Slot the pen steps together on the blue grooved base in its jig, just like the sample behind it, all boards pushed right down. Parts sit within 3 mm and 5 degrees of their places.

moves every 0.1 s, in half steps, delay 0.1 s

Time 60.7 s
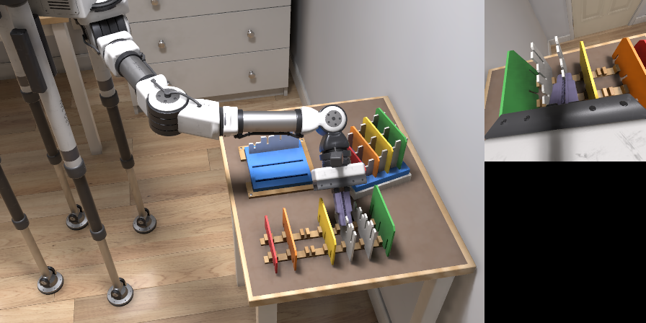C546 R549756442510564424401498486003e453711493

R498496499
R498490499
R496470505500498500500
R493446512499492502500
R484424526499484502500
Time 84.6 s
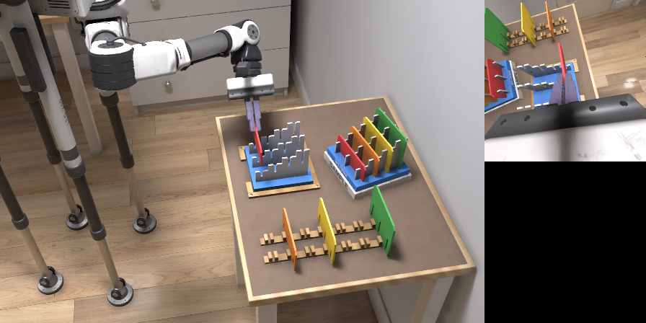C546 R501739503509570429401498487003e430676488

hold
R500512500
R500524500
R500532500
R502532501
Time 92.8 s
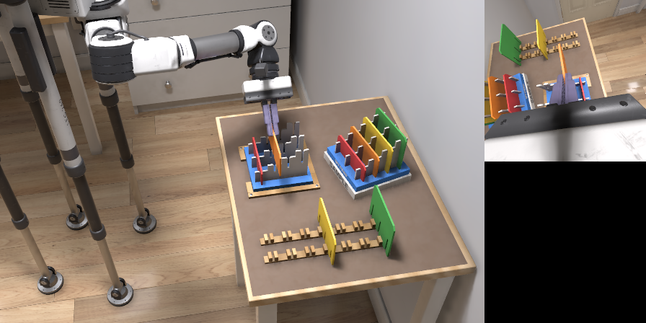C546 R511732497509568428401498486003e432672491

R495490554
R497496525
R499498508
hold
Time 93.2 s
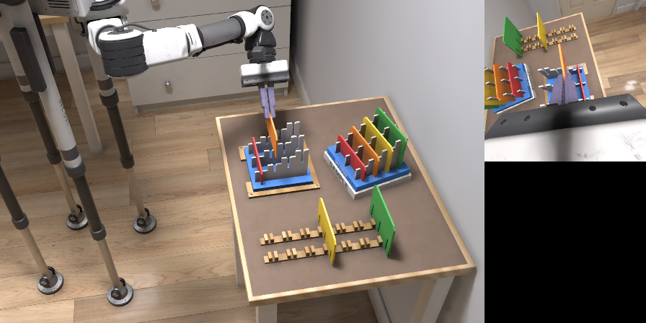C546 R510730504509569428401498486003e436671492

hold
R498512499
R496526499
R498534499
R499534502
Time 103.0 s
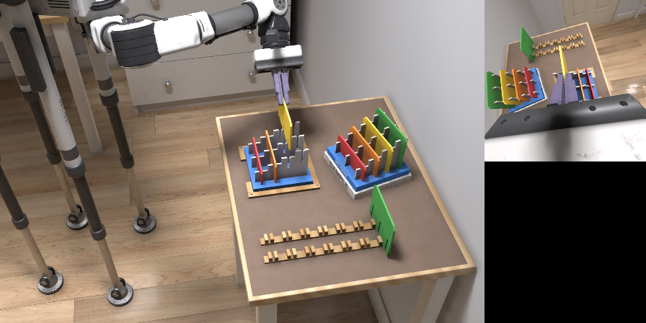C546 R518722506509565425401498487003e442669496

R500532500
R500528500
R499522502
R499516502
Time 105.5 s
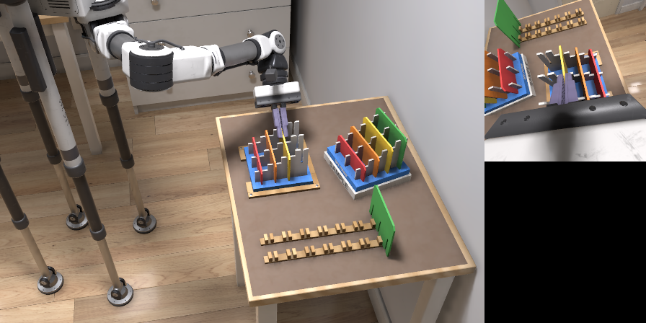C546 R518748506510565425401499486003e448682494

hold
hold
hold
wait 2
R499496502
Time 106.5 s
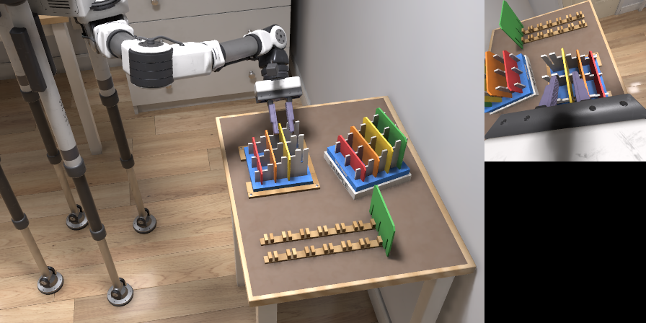C546 R520742506510565425401499486028e448679495

R547456477497500501500
R556464465
R562476455498500499500
R564486447496500499500
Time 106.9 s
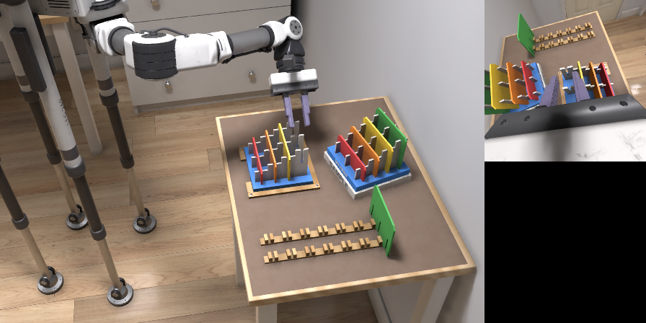C546 R531735500509565424401498486028e451677497

R566496437
R568504425
R570510415498500499500
R570514409496500499500
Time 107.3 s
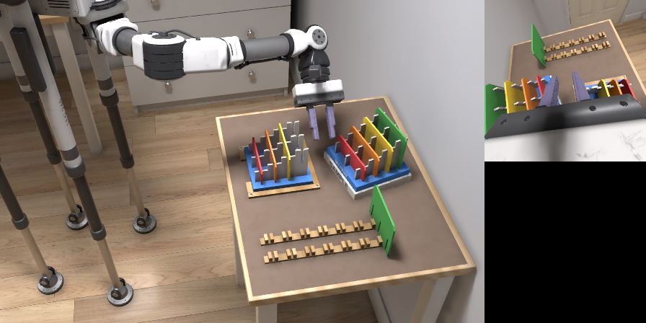C546 R544735485509563423401498487028e456680499

R572518405496498499500
R572520405496498499500
R569520406
R565518411496498499500
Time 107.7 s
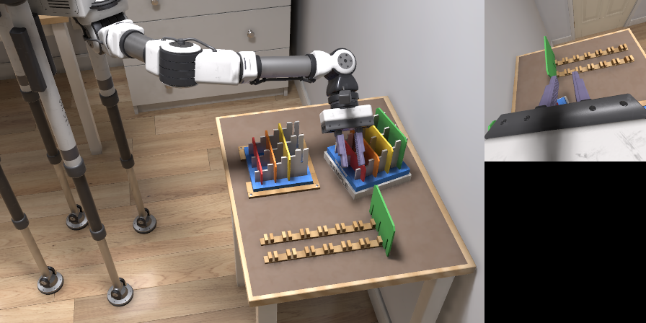C546 R558738465509562422401498487028e465688503

R556516423
R546512440
R529508462
R516504480498500499500
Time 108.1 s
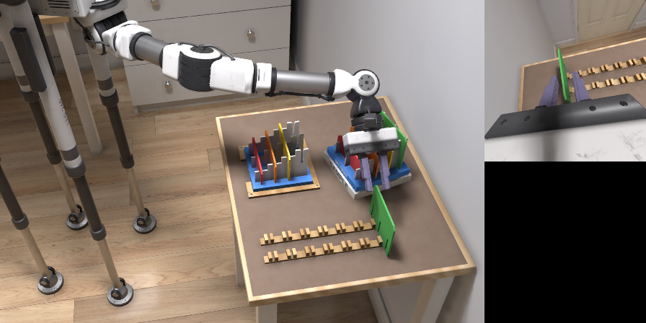C546 R568740452510561421401498487028e473695510

R505502491
hold
hold
hold
R501508498
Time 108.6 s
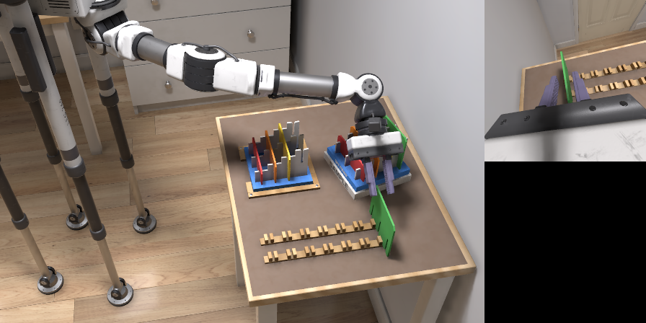C546 R568741451510561421401498487028e474696511

R501518496
R502526494
R502526494501500498500
R501522496
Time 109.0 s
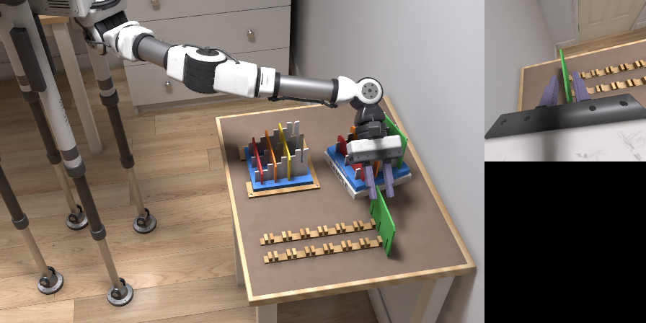C546 R569744450510561421401498487028e475699511

R501516496
hold
hold
hold
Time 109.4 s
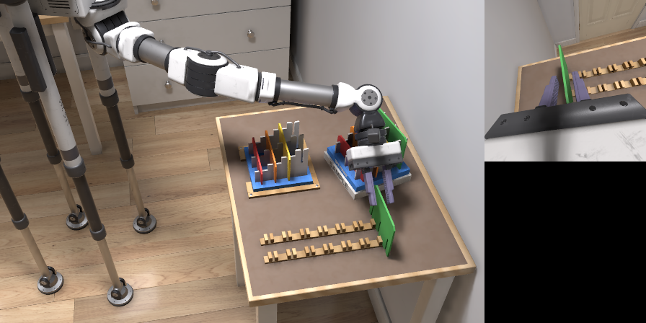C546 R569747450510561421401499487028e475700511

R500500500500500500472
R500500500
hold
hold
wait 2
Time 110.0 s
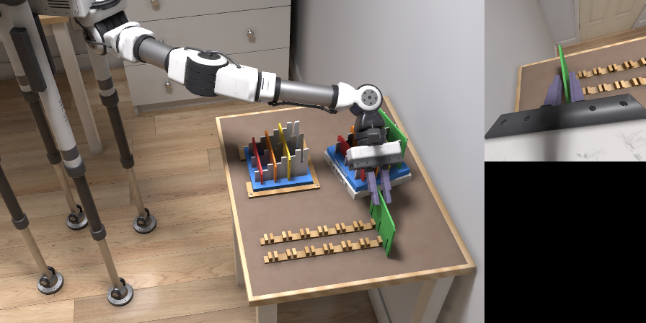C546 R569747450510561421401499487004e475700511

hold
hold
R500494500
R500484500
R496464505
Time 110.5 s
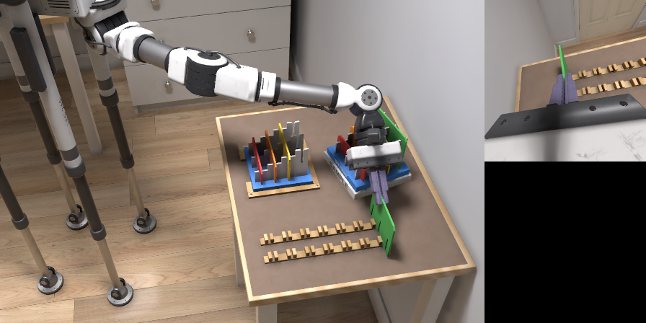C546 R569746450510561421401499487003e475699511

R491440514
R476430531
R458436557
R442450575
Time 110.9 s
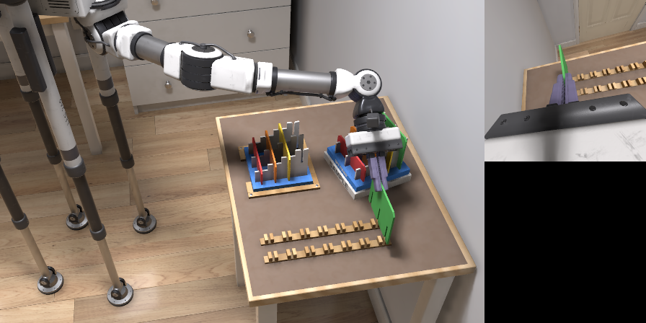C546 R565735454510561421401499486003e468689506

R434458586500500500500
R430464589
R430466589
R433466588
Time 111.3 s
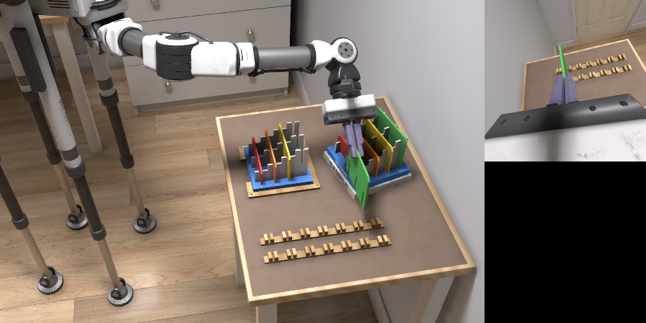C546 R552726472511560421401500486003e457678501

R432464590
R432464590
R430466589
R432468586
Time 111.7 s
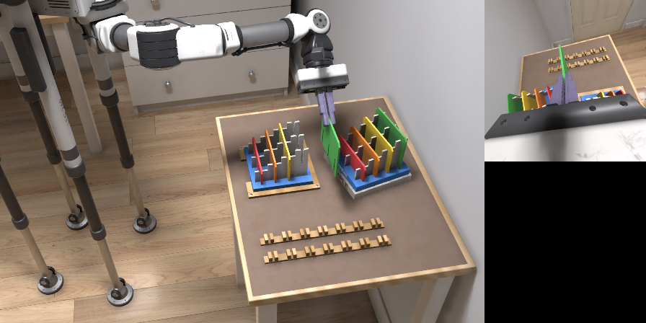C546 R539719491511560421401499486003e451670500

R438470580
R453476564
R470486540
R486494520
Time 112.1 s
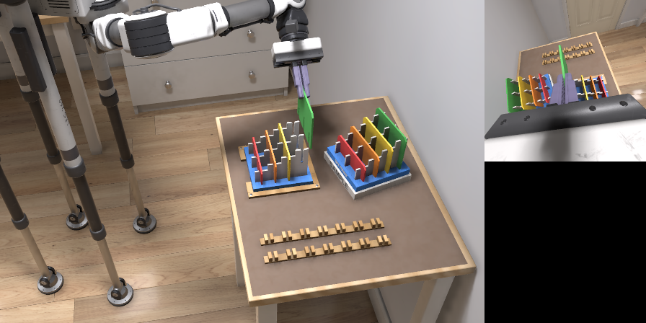C546 R528713506511560421401499486003e448665501

hold
hold
hold
R500514500
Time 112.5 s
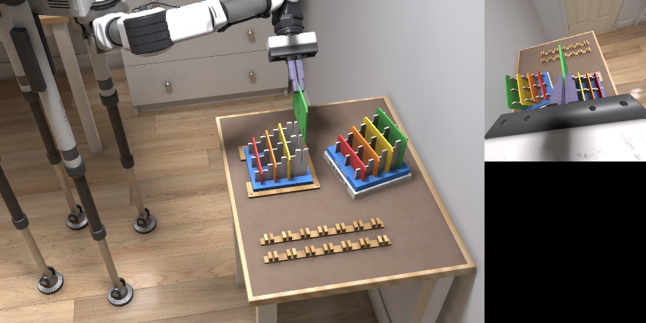C546 R527713507510561421401499486003e448665502

R500526500
R500534500
R499536502
R497530501
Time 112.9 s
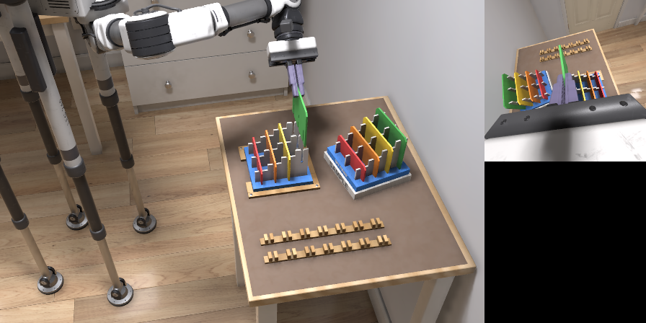C546 R527718507510561421401499486003e450668501

R498522499
R500516500
R500518500
R500526500
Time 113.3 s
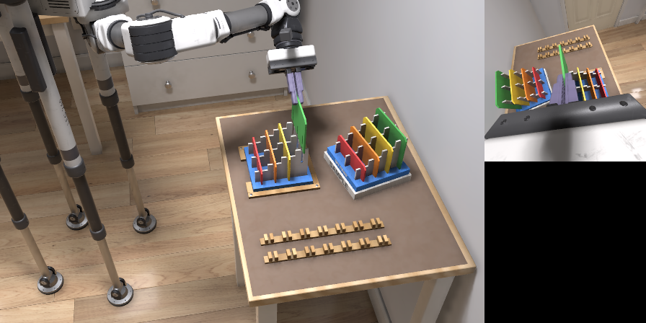C546 R527722507510561421401499486003e450670500

R500534500
R500538500
R500538500
R498540499
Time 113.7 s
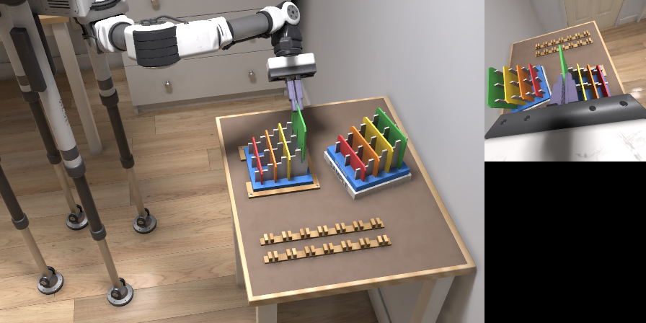C546 R527729507510560421401499487003e452673499

R499540502
R500540500
R500540500
R498538499
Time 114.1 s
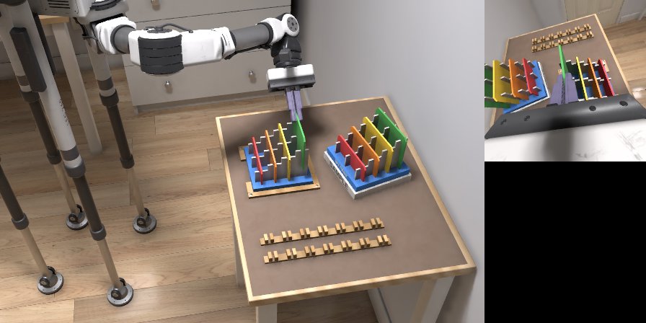C546 R526738507510560421401499487003e454677499

R498538499
R498530499
R500520500
hold
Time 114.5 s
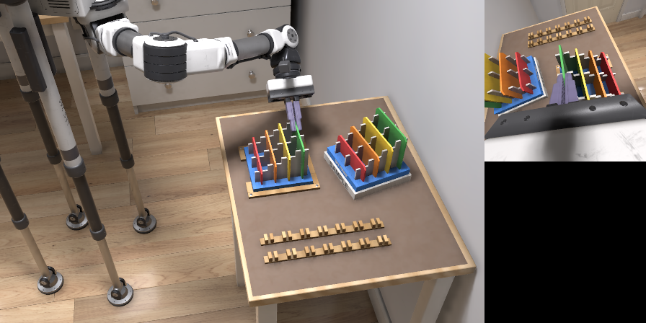C546 R526745507510560421401499486003e455681498

hold
R500502500
hold
hold
hold
R500500500
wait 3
R500500500500500500525
hold
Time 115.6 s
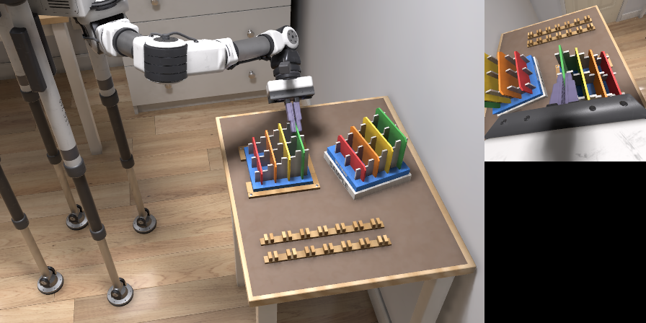C546 R526745507510560421401499486003e455681499

hold
hold
hold
hold
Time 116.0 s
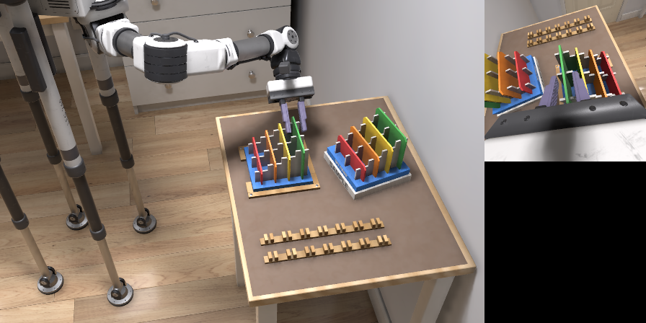C546 R526745507510560421401499487028e455681498

R500496500
R499480502
R498456506500500500522
R498432512
R496416522
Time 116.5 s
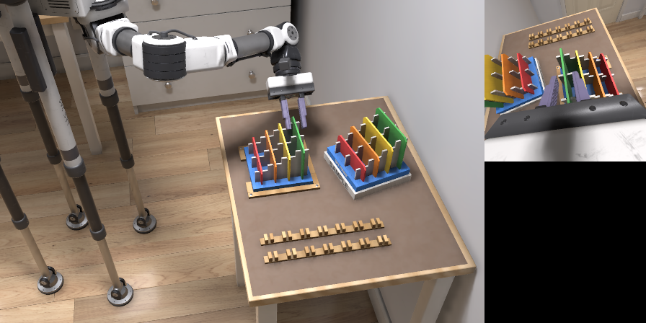C546 R526739508510560421401499486028e454676499

R496416528
R494424534
R496442535
R496460533
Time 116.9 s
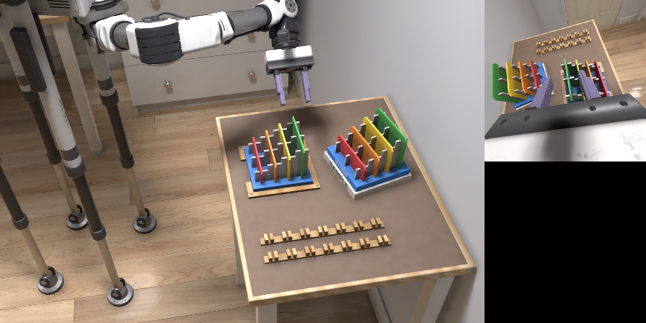C546 R525722514510561421401499486050e453669503

R497478525
R498488516
hold
R499498502
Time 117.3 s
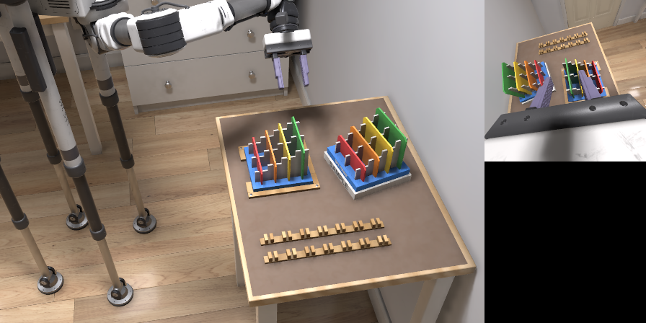C546 R525718519510561421401499486050e454667504

hold
hold
hold
hold
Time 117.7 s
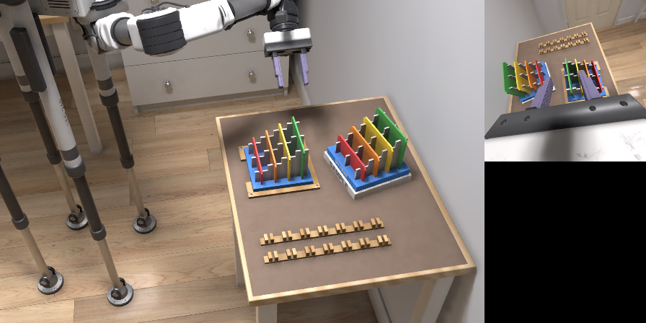C546 R525717519510561421401499486050e454667504

hold
hold
hold
hold
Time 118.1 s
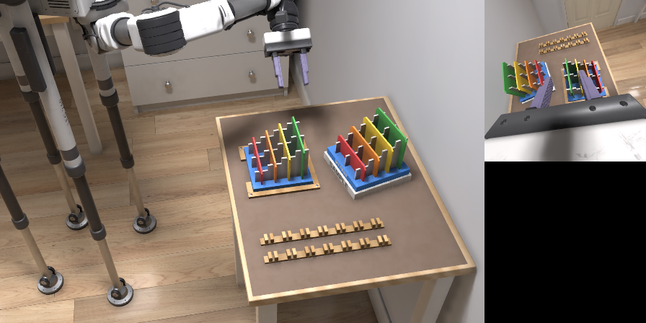C546 R525717519510561421401499486050e454667504

done
